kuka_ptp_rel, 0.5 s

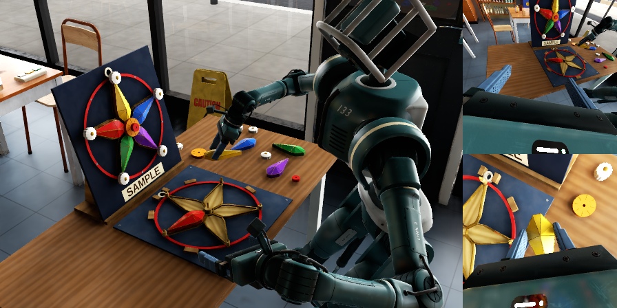R joints 26 64 -35 124 -133 75 42, 451 -295 82, 49 3 -87, 9 -100 1, 52. L joints 5 63 28 91 -59 85 -64, 437 421 289, 50 -79 -36, -87 -48 -13, 110. Torso joints 362. Base. Camera 470 1161 975, -4 -85 -53, -100 6 -1

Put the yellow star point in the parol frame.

R: PTP_REL {A1 4.04, A2 -2.33, A3 -2.21, A4 -4.66, A5 9.92, A6 -4.89, A7 -22.86}
R: GRIP(48.3)
